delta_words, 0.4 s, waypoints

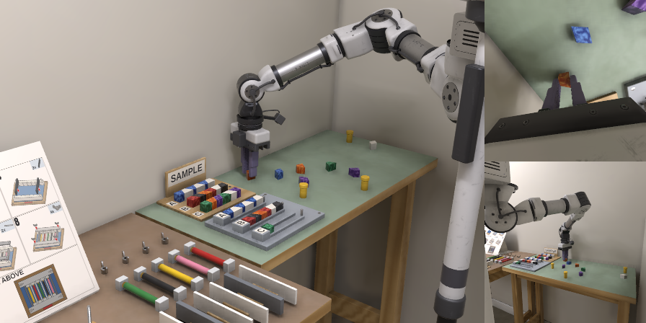R 28 677 1680, 0 100 0, 60 0 -80, 20. Base. Camera 701, 0 36 93, 100 -1 0

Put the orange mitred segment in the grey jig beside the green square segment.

R up 7 tipaway 0 close 7 B500500500
